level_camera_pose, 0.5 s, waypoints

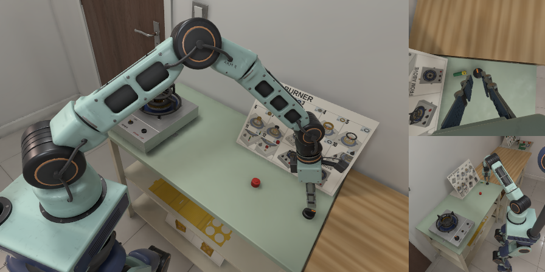R 388 649 439, 35 93 -11, -30 0 -95, 26. Base. Camera 739, 5 68 73, 100 -7 0
R597662360535593489470500405026 B500500500

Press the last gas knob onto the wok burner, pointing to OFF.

R599663359536593489470500405026
